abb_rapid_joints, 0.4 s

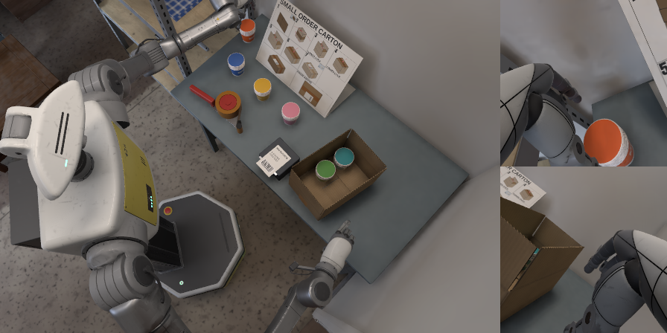R joints 19 57 -51 96 -16 2 69, 626 -232 200, 40 34 -85, 65 55 52, 52, tips 11 4 134, 16 98 136, 7 47 80, -11 43 71. L joints 11 43 8 70 19 -55 34, 564 742 146, 5 4 -100, -73 -69 -6, 65, tips 10 5 134, 16 -107 135, 7 -47 81, -11 -44 71. Torso joints 901. Base. Camera 389 -329 1374, 1 32 -95, 96 -25 -7
T_ROB_R: MoveAbsJ [19.4,56.5,-51.2,95.6,-16.3,1.8,69.4], vmax, fine, tool0;
T_ROB_R: g_MoveTo 52.4;
T_ROB_R: Set_thumb [11.0,4.0,133.8];
T_ROB_R: Set_index [15.8,98.3,135.6];
T_ROB_R: Set_middle [6.8,46.8,79.8];
T_ROB_R: Set_ring [-10.6,43.1,71.4];
T_ROB_L: MoveAbsJ [10.6,43.1,8.2,69.9,19.4,-54.8,33.7], vmax, fine, tool0;
T_ROB_L: g_MoveTo 65.1;
T_ROB_L: Set_thumb [9.5,4.6,134.2];
T_ROB_L: Set_index [15.7,-106.5,135.3];
T_ROB_L: Set_middle [6.8,-47.0,80.6];
T_ROB_L: Set_ring [-10.8,-43.6,71.3];
Set_torso [901.5];
Set_base [0.0,0.0,0.0];

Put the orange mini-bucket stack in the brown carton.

T_ROB_R: g_MoveTo 52.1;
T_ROB_R: Set_thumb [11.2,4.3,133.8];
T_ROB_R: Set_middle [6.8,46.8,79.2];
T_ROB_R: Set_ring [-10.6,43.6,70.6];
T_ROB_L: MoveAbsJ [11.3,43.1,8.0,68.0,17.6,-53.7,34.5], vmax, fine, tool0;
T_ROB_L: g_MoveTo 65.6;
T_ROB_L: Set_thumb [9.7,4.2,133.8];
T_ROB_L: Set_middle [6.8,-47.0,80.7];
T_ROB_L: Set_ring [-10.6,-43.8,71.0];
Set_base [-0.2,-0.1,0.0];
